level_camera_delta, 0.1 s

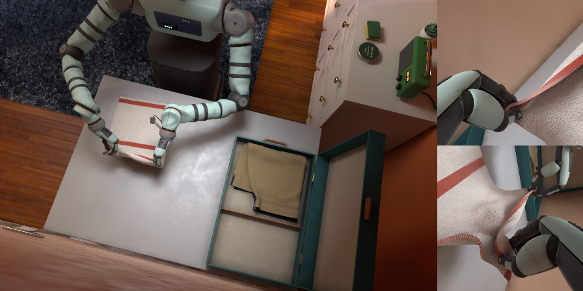R -347 1374 422, -20 82 -53, 94 0 -35, 0, tips 14 38 102, 18 49 106, 4 45 105. L -150 1376 381, -11 91 -40, 24 42 88, 0, tips 13 -38 103, 18 -47 106, 3 -43 103. Base. Camera 1495, 6 95 31, 100 -7 0

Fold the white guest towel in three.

R497513489500500500500t503524487i499477489m500491495 L498513489500500500500t503476486i498521489m501506497 B500500500
